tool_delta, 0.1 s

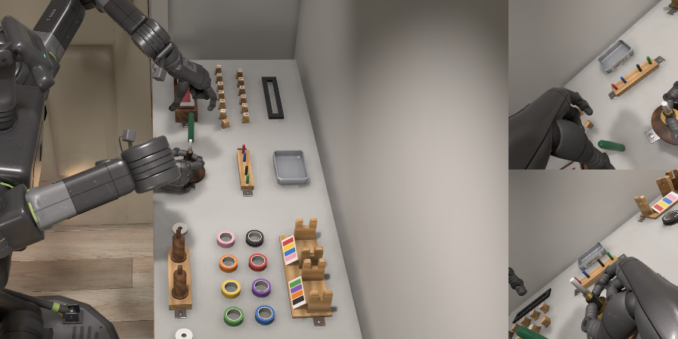R -71 1287 1432, 43 26 86, 89 0 -45, 3, tips 18 34 106, 18 58 108, 6 45 62, -10 43 55, -22 42 51. L -75 1214 1529, -3 100 4, -100 -2 -10, 56, tips 15 5 124, 15 -89 123, 6 -43 74, -10 -41 66, -21 -39 59. Base. Camera 1343, 4 68 73, 100 -6 0

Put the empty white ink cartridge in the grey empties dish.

R499500500500500500497t499508496i502491495m500499501r500500500l500499500 L519502497501501500488t500492500i501511484m500500500r500500499l500500500 B500500500
